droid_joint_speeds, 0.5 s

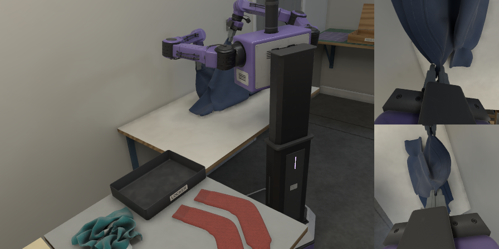R joints 98 34 102 90 -51 -103 -11, 557 -63 401, 19 30 -93, 96 16 24, 4. L joints 99 43 80 98 -66 -92 -11, 567 165 266, 22 -3 -97, -97 6 -22, 11. Torso joints 841. Base. Camera -1249 964 900, 83 -31 -46, -40 -91 -10

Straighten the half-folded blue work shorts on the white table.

[0.18, 0.04, -0.05, 0.23, -0.13, -0.01, 0.30, 1.00, 0.24, 0.32, 0.10, 0.31, 0.05, -0.14, 0.07, 1.00, -0.001, 0.000, 0.000, 0.000]
